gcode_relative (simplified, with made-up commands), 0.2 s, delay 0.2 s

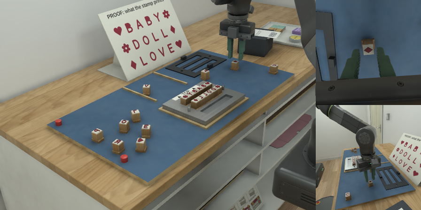R 522 -312 66, 0 0 -100, -99 -12 0, 28. Camera -111 864 604, 57 -67 -48, -77 -63 -4

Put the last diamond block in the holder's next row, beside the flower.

G91 G1 X-0.5 Y-0.2 Z-5.7 A0.1 B0.2 C0.0 S27.8
